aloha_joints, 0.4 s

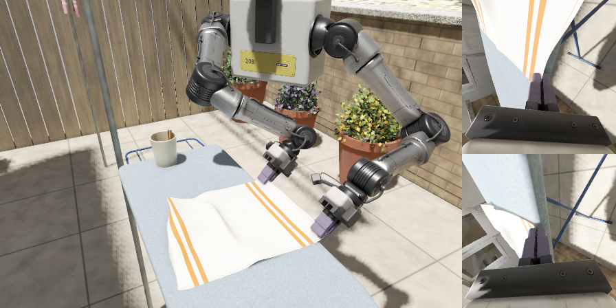R joints 75 -23 -124 89 54 -106 65, 349 130 893, 63 -39 -67, -57 36 -74, 2. L joints -1 50 -12 108 60 -45 74, 488 351 894, 63 -40 -66, -56 35 -75, 2. Torso joints 409. Base. Camera 1119 500 1444, -74 -47 -48, -53 85 -2
[-0.022, 0.866, -0.204, 1.882, 1.050, -0.778, 1.287, 0.02, 1.312, -0.406, -2.165, 1.561, 0.942, -1.852, 1.132, 0.02, 0.409, 0.000, 0.000, 0.000]

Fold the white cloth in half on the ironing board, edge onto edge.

[0.013, 0.868, -0.207, 1.900, 1.034, -0.824, 1.323, 0.00, 1.347, -0.383, -2.134, 1.598, 0.954, -1.866, 1.121, 0.00, 0.409, 0.000, 0.000, 0.000]
